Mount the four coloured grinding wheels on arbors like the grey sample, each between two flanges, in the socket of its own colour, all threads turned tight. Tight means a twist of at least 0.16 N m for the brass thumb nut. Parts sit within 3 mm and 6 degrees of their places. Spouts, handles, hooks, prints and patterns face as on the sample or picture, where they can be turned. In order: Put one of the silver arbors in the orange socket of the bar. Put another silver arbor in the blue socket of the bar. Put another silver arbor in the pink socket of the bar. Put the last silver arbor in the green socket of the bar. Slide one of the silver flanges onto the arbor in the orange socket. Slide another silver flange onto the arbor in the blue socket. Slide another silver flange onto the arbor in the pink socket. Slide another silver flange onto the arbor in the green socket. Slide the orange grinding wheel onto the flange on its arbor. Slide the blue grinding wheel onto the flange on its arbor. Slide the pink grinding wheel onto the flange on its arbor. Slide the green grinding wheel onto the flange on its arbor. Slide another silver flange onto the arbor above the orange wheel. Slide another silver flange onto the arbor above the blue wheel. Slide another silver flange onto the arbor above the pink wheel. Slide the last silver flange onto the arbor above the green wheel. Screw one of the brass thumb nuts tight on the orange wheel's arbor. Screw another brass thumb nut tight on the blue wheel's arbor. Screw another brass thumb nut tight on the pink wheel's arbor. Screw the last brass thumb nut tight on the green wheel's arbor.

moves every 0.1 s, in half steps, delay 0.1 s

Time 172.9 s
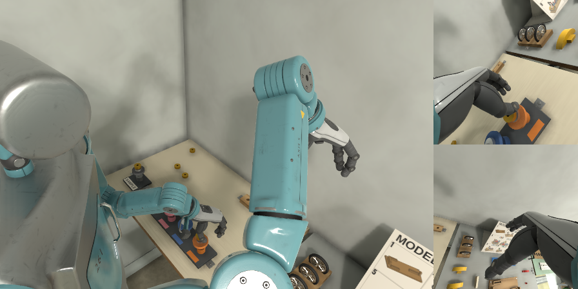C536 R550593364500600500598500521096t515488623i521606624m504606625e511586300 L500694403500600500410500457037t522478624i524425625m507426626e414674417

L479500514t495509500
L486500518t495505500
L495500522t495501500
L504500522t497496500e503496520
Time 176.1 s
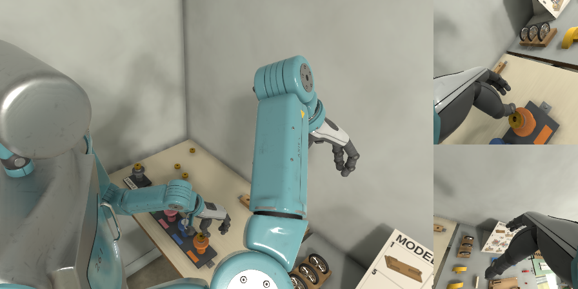C536 R550593364500600500598500521096t515488623i521606624m504606625e511586300 L503694404500600500409500457030t517471623i524425625m507426626e417674418

L473504486t503509502
L473502495t500511502
L473504504t497512502e478498511
L480502512t495510501e482496518
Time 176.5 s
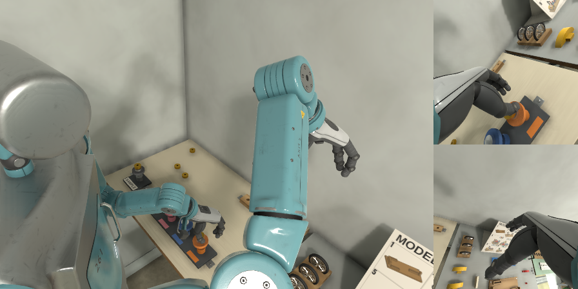C536 R550593364500600500598500521096t515488623i521606624m504606625e511586300 L499695403500600500410500457038t522478624i524425625m507426626e413674418

L485502520t493508500
L490500520t492504500
Lt492501500
Lt497497500
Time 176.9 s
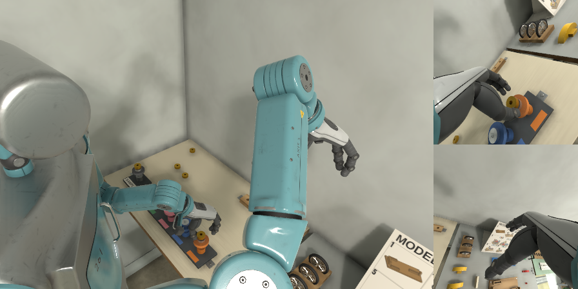C536 R550593364500600500598500521096t515488623i521606624m504606625e511586300 L496695406500600500410500457045t515486625i524425625m507426626e411673421

Lt500495500
hold
Lt501496499
Lt501496499
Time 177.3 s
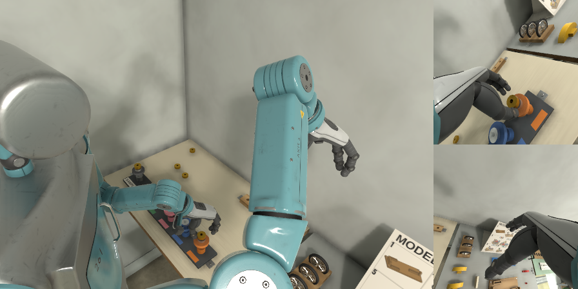C536 R550593364500600500598500521096t515488623i521606624m504606625e511586300 L496695406500600500410500457042t514483625i524425625m507426626e411673421

L504500509t501496499
L509500518
L515500519t501495500
L521500515
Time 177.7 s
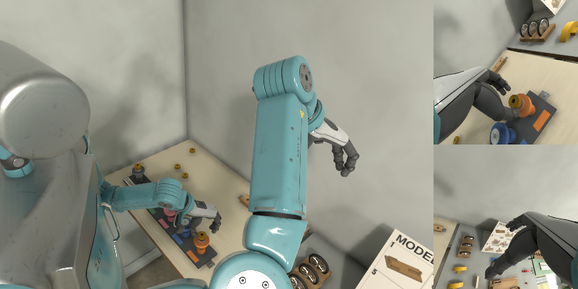C536 R550593364500600500598500521096t515488623i521606624m504606625e511586300 L497695408499600500410500457044t515484624i524425625m507426626e411673422

L527500509t501493500
L530500502t502491499
L530500490t504491499
L524500479t506492499
